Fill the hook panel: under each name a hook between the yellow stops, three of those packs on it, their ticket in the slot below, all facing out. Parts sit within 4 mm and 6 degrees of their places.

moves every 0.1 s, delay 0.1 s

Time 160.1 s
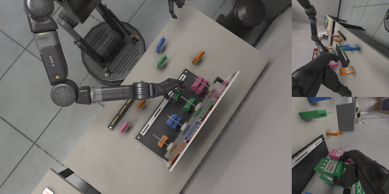C583 R537777289561566457558500582050t516514624i524579625m506579625r490543556l478542551e419731285 L543774398552575460560500580096t515512623i524394624m507393625r490460565l479461559e524711507

R518502486
R515503489
R508502493
R502500497
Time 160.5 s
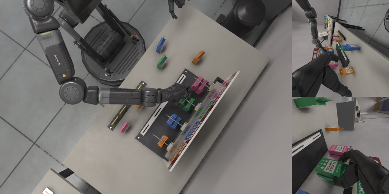C583 R545779283562566457557500582050t516514624i524579625m506579625r490543556l478542551e427732288 L543774398552575460560500580096t515512623i524394624m507393625r490460565l479461559e524711507

hold
hold
hold
R499499500
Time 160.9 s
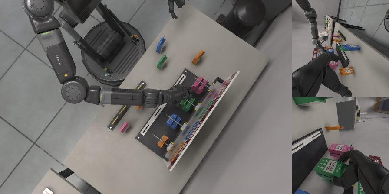C583 R546779283562566457557500582050t516514624i524579625m506579625r490543556l478542551e428732288 L543774398552575460560500580096t515512623i524394624m507393625r490460565l479461559e524711507

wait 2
Rt500509499i499496500m500495499
Rt500502500i500499500m500499500
Rt500499500i500501500m500501500
Rt500499500i500501500m500502500
Rt500498500i500502500m500502500
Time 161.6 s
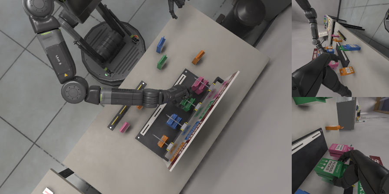C583 R546779283562566457557500582054t516512624i524581625m506581626r490543556l478542551e428732288 L543774398552575460560500580096t515512623i524394624m507393625r490460565l479461559e524711507

Rt500499500
Rt500496500i500504500m500504500
Rt500497500r500499502l500499501
Rr500498506l501498505
Rr500498504l500498504
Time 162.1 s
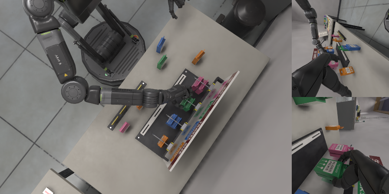C583 R546779283562566457557500582061t515509624i524584625m506584626r490543556l478542551e428732288 L543774398552575460560500580096t515512623i524394624m507393625r490460565l479461559e524711507

R495497503t500497500i500504500m500504500r500499507l501498506
R484490510t500496500m500504500r500499505
R474485519r500499505l501499504
R467483530
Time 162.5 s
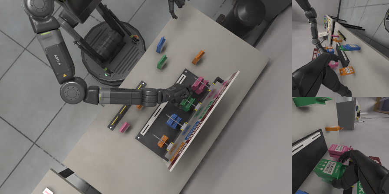C583 R544778284562566457557500582067t515506624i524588625m507588626r490541564l479539557e426731287 L544774398552575460560500580096t515512623i524394624m507393625r490460565l479461559e524711507

R468489539500499500500
R473498548500497500500
R478506554501497500500
R481509555501497500500
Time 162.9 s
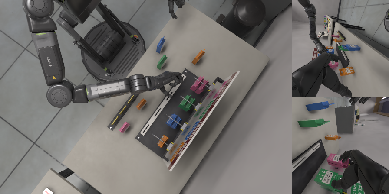C583 R532774300563566458556500583070t515504624i524589625m507589626r490540566l479539559e414731284 L543774398552575460560500580096t515512623i524394624m507393625r490460565l479461559e524711507

R483509555500497500500
R482509556500497501500
R481510556500497501500
R481509555500497500500
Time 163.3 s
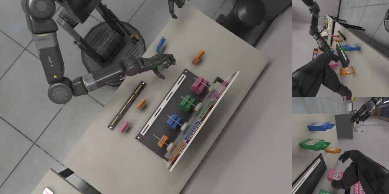C583 R524778323564566461552500585070t515504624i524589625m507589626r490540566l479539559e411742290 L543774398552575460560500580096t515512623i524394624m507393625r490460565l479461559e524711507

R481510555500496500500
R481510555501496500500
R482510554501497500500
R482509555500497500500
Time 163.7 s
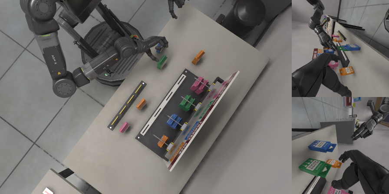C583 R517782345565566464548500588070t515504624i524589625m507589626r490540566l479539559e410753299 L543774398552575460560500580096t515512623i524394624m507393625r490460565l479461559e524711507

R483508549500497501500
R487506536
R492504522500499500500
R496502509500499500500
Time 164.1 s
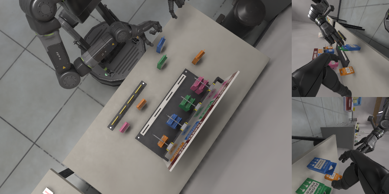C583 R511785365566567466545500589070t515504624i524589625m507589626r490540566l479539559e411762310 L543774398552575460560500580096t515512623i524394624m507393625r490460565l479461559e524711507

R499500502
hold
hold
hold
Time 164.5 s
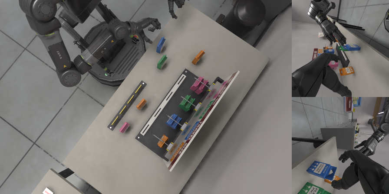C583 R510786368566567467544500590070t515504624i524589625m507589626r490540566l479539559e411764312 L543774398552575460560500580096t515512623i524394624m507393625r490460565l479461559e524711507

hold
hold
R500499498
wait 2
R500500499
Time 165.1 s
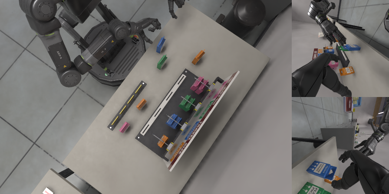C583 R510786368566567467544500590070t515504624i524589625m507589626r490540566l479539559e411763311 L543774398552575460560500580096t515512623i524394624m507393625r490460565l479461559e524711507

hold
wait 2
R506512496500501500500
R513525492
R517533490500501500500
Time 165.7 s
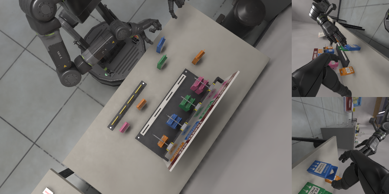C583 R512789367566567466545500589070t515504624i524589625m507589626r490540566l479539559e411764312 L543774398552575460560500580096t515512623i524394624m507393625r490460565l479461559e524711507

R518532490t500503500i500497500m500497500
R514525492t500509500i500495500m500492500
R509517494t500511500i500495500m500490500
R504508496t499505500i500495500m500495500
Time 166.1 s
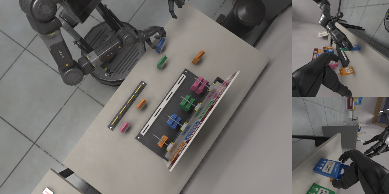C583 R518801364566567466546500589060t516509624i524585625m506584626r490540566l479539559e413765314 L543774398552575460560500580096t515512623i524394624m507393625r490460565l479461559e524711507

Rt500504500i500495500m500496500
Rt500499500i500499500m500499500
Rt500505500i500499500m500497499r500500499
Rt501511499i499496500m500494499r500500497l500501498
Rt501515498i499494499m500493498l501500497
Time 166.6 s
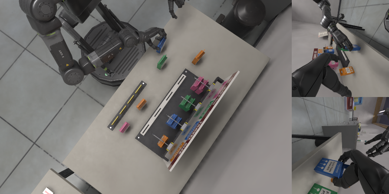C583 R519802363566567466545500589053t515513625i524581625m506580625r490540566l479539559e413765314 L543774398552575460560500580096t515512623i524394624m507393625r490460565l479461559e524711507

Rr500500497l501500497
Rt501514498i500492499m500490498r500500497l501500497
Ri500493500r500500497
R500500500r500500497l500500498
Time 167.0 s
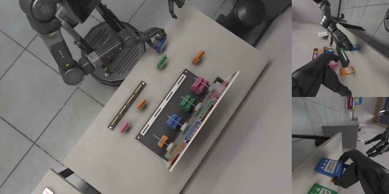C583 R519802363566567466546500589050t515514624i524580625m507580625r491540562l479539555e413765314 L543774398552575460560500580096t515512623i524394624m507393625r490460565l479461559e524711507

Rt501513499i499494500m499492499r500500497l500500498
Rt500512499i499495500m499493499l500500498
Rt500511499i500496500r499501498l500501498
Rt501510499m500494499
Rr500501499
Rt501509499i500497499r500501499l500501499
Rm500495499
Ri500497500r500501499l500501499
Rr500501499
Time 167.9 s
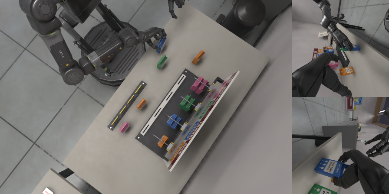C583 R519802363566567466546500589051t515513624i524580625m506579625r490542557l478541551e413765314 L543774398552575460560500580096t515512623i524394624m507393625r490460565l479461559e524711507

Rt501511499i500496500m500494499
Rr499502499
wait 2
R499498498
R498488497t501514498i499494499m500492498
R496476494500501500500t501515498
R487469483
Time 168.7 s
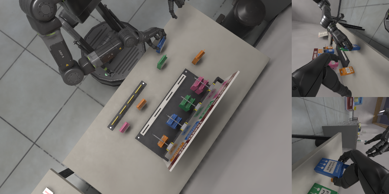C583 R519801363566567466546500589051t515514624i524580625m506579625r490543556l478541551e413764313 L543774398552575460560500580096t515512623i524394624m507393625r490460565l479461559e524711507

R477469470500502500500
R472471461500503500500
R472473458
R478474455500503500500
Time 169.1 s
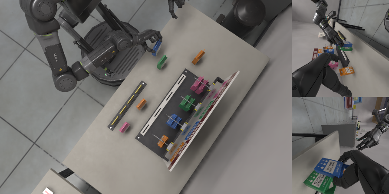C583 R511789353565567464548500588050t515514624i523579625m506579625r490543556l478541551e406758304 L543774398552575460560500580096t515512623i524394624m507393625r490460565l479461559e524711507

R485476453500503500500
R493477450500503500500
R499480448500503500500
R503482445500503500500
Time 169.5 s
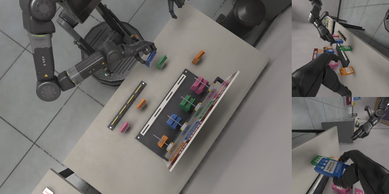C583 R504779334564567462551500586050t515514624i523579625m506579625r490543556l478541551e395744292 L543774398552575460560500580096t515512623i524394624m507393625r490460565l479461559e524711507

R505486445500503500500
R507489444500503500500
R509493445500503500500
R511498445500503500500
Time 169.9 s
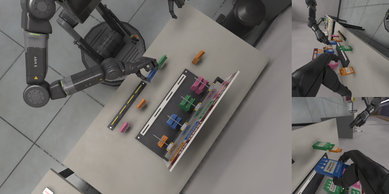C583 R506773312562567459555500584050t515514624i523579625m506579625r490543556l478541551e392730284 L543774398552575460560500580096t515512623i524394624m507393625r490460565l479461559e524711507

R512502445
R512505445500502500500
R513506446500502500500
R514507449500502500500
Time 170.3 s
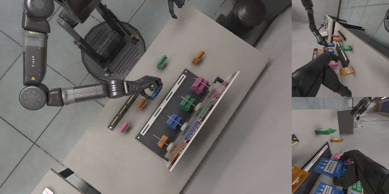C583 R510773289561567457557500582050t515514624i523579625m506579625r490543556l478541551e394721280 L543774398552575460560500580096t515512623i524394624m507393625r490460565l479461559e524711507

R515507454t500515498i500494500m500492499
R515507468
R513505482
R508501493
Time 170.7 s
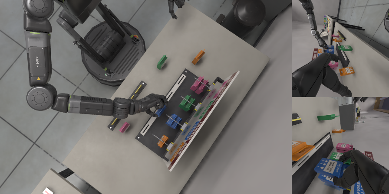C583 R516777270560567456559500581050t515514624i524580625m507579626r490543556l478541551e401724281 L543774398552575460560500580096t515512623i524394624m507393625r490460565l479461559e524711507

hold
hold
hold
hold
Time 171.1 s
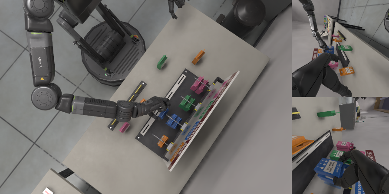C583 R519777268560567456559500581050t515514624i524580625m507579626r490543556l478541551e403725281 L543774398552575460560500580096t515512623i524394624m507393625r490460565l479461559e524711507

hold
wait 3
R500499500
R506500496500499499500
R512501491500498498500
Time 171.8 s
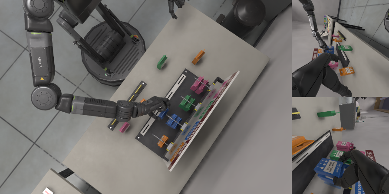C583 R519777268560567456559500581050t515514624i524580625m507579626r490543556l478541551e403725281 L543774398552575460560500580096t515512623i524394624m507393625r490460565l479461559e524711507

R514504489500499498500
R512505491
R507503495
hold
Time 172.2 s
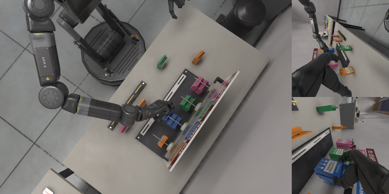C583 R524779265562566457558499582050t515514624i524580625m507579626r490543556l478541551e409729283 L543774398552575460560500580096t515512623i524394624m507393625r490460565l479461559e524711507

R499499500
hold
hold
hold
hold
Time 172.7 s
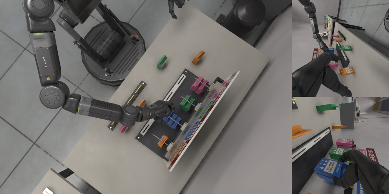C583 R524779264562566457558499582050t515514624i524580625m507579626r490543556l478541551e410729283 L543774398552575460560500580096t515512623i524394624m507393625r490460565l479461559e524711507

Rt500510499i500496500m500494499
Rt500503500i500499500m500498500
Rt500499500i500501500m500501500
Rt500499500i500501500m500501500
Rt500499500i500502500m500502500
Rt500499500i500502500m500502500
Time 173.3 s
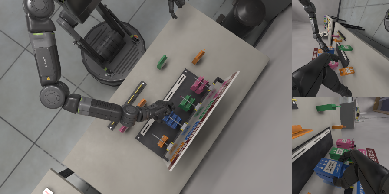C583 R524779264562566457558499582054t515512624i524581626m507581626r490543556l478541551e410729283 L543774398552575460560500580096t515512623i524394624m507393625r490460565l479461559e524711507

Rt500497500i500503500m500503500
Rt500496500i500503500m500504500r500499502l501498502
Rt500497500r500498506l500498505
Rt500499500m500502499r500498504l500499504
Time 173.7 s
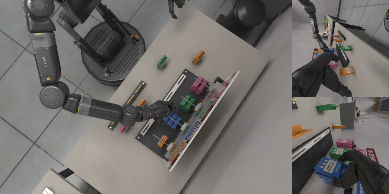C583 R524779264562566457558499582060t515509624i524584626m507584626r490543556l478541551e410729283 L543774398552575460560500580096t515512623i524394624m507393625r490460565l479461559e524711507

R498498501t500498500i500503500m500503499r501497504l500499503
R491491506t500496500i500504500m499504500r500498504l501500502
R482484512
R471486518r500500502l501500502
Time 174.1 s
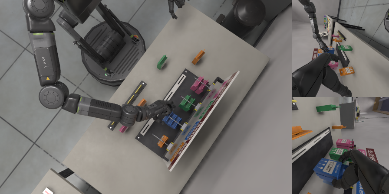C583 R523778265562566457558499582066t515507624i524587626m507588625r490539562l478539556e408728283 L543774398552575460560500580096t515512623i524394624m507393625r490460565l479461559e524711507

R463495523500501500500r500501502l500500502
R458506525500502501500e461484498
R459512525500503501500l500500502
R458516524501503501500r500500501
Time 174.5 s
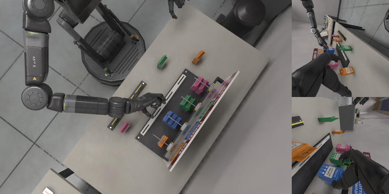C583 R510776274561566456559500581070t515504624i524589626m506589626r490540565l478539558e393722281 L543774398552575460560500580096t515512623i524394624m507393625r490460565l479461559e524711507

R459517524501503501500
R460516523501503500500
R464515522500502500500
R473511516500502501500
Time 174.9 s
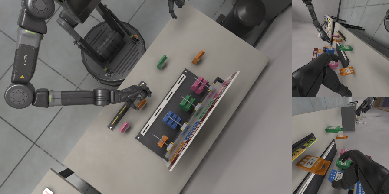C583 R493782283558566453563500578070t515504624i524589626m506589626r490540566l479539560e380718283 L543774398552575460560500580096t515512623i524394624m507393625r490460565l479461559e524711507

R484507509
R493503504
hold
hold
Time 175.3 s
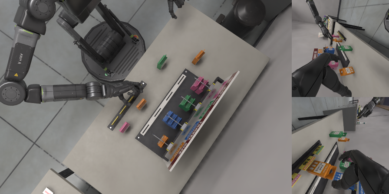C583 R485786288557567452564500577070t515504624i524589626m506589626r490540566l479539560e373720286 L543774398553575460560500580096t515512623i524394624m507393625r490460565l479461559e524711507

hold
hold
hold
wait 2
R506512495
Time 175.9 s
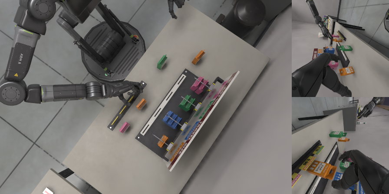C583 R485786288557567452564500577070t515504624i524589626m506589626r490540566l479539560e373720286 L543774398553575460560500580096t515512623i524394624m507393625r490460565l479461559e524711507

R511525490
R515533488
R515532487t500503500i500498500m500497500
R512525490t500508500i500493500m500492500
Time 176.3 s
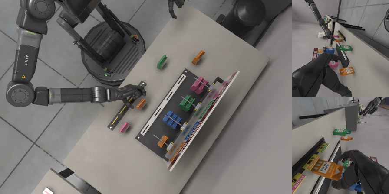C583 R489796284557567452564500577070t515504624i524589626m506589626r490540566l479539560e379723284 L543774398553575460560500580096t515512623i524394624m507393625r490460565l479461559e524711507

R508516492t500502500i499500500m500499500
R504508496t500507500i499497500m500497499r500500499l500500499
Rt500503500i500497500m500496500r500501500l501500500
Rt500504500i500496500
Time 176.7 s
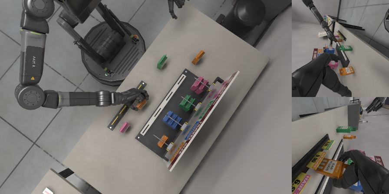C583 R492802282557567452564500577059t515510624i523585626m506585625r490540566l478539559e388722282 L543774398552575460560500580096t515512623i524394624m507393625r490460565l479461559e524711507

Rt500504500i500496500m500495500
Rt500501500i500499500m500499500
Rt500507500i500497500m500497499r500500498l500500499
Rt501512499i500495500m500495499r500500497l500500497
Rt501514498i500494499m500493498
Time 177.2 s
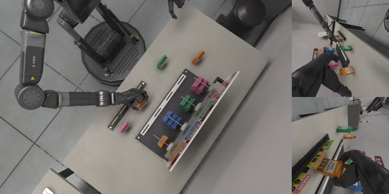C583 R492802282557567452564500577053t515513625i524581626m506581625r490541565l479539559e388722282 L543774398552575460560500580096t515512623i524394624m507393625r490460565l479461559e524711507

Rt501515498i499492499m500492498r500500497l501500497
Rm500491498r500500497
Rl501501498
Rt500513498m500492499r500500497l500500498
Rm500493499l500500498
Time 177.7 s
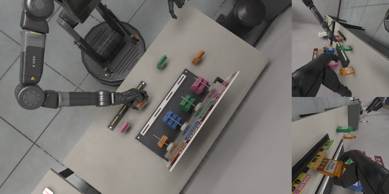C583 R492802282557567452564500577050t515515624i523580625m506580625r490540561l479540555e388722282 L543774398552575460560500580096t515512623i524394624m507393625r490460565l479461559e524711507

Rt500512498i500494499r500500497l500500498
Rt500512499m500494499r500501497l500501498
Rt500511499i500495500
Rl500501499
Rt500510499r499501499l500501499
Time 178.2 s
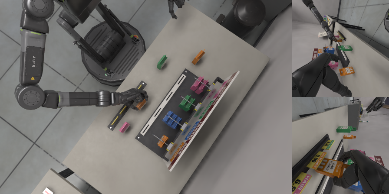C583 R492802282557567452564500577051t515514624i524580625m506580625r491541557l479540552e388722282 L543774398552575460560500580096t515512623i524394624m507393625r490460565l479461559e524711507

Rm500495499
Ri500496499r499501499l500501499
Rr500501499
hold
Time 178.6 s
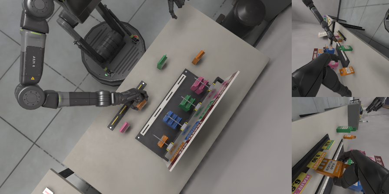C583 R492802282557567452564500577051t515514624i524580625m506580625r490542556l478542551e388722282 L543774398552575460560500580096t515512623i524394624m507393625r490460565l479461559e524711507

R499493500t501514499i499494500m500493499
R499481500t501515498i499493500m500492499
R497467499t501516498
R494456500500499500500i499492499
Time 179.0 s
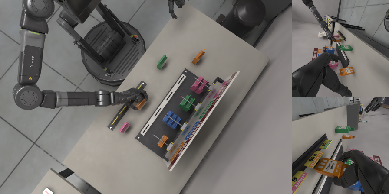C583 R492797282557567452564500577050t515514624i524580626m506580626r490543556l478542551e387721281 L543774398552575460560500580096t515512623i524394624m507393625r490460565l479461559e524711507

R491449498
R490446498500499500500
R496450494m500492498
R507457488501498500500
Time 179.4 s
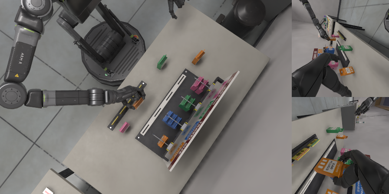C583 R488777281558567453563500578050t515514624i523580625m506580626r490543556l478542551e379709281 L543774398552575460560500580096t515512623i524394624m507393625r490460565l479461559e524711507

R520473478
R531493470500498500500
R530509461500498500500
R519516454500498500500e524522498
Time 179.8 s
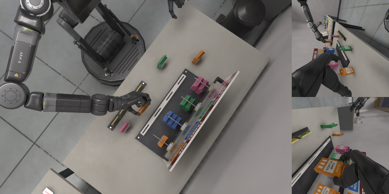C583 R497769271559567455561500579050t515514624i523580625m506579625r490543556l478542551e382707280 L543774398553575460560500580096t515512623i524394624m507393625r490460565l479461559e524711507

R506516451e517523501
R499514452499499499500e515522502
R499512461
R505508474500499500500
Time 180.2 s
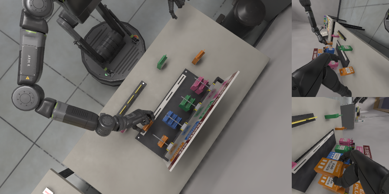C583 R500775251560567456559500580050t515514624i523580625m506579625r490543556l478542551e390716279 L543774398552575460560500580096t515512623i524394624m507393625r490460565l479461559e524711507

R508504487
hold
R501499499499501500500
hold
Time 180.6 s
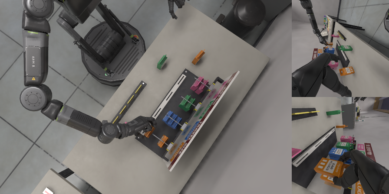C583 R502777246560567457559500581050t515514624i523580625m506579625r490543556l478542551e396720280 L543774398552575460560500580096t515512623i524394624m507393625r490460565l479461559e524711507

R499499501
hold
R502500499
R508500494499499499500
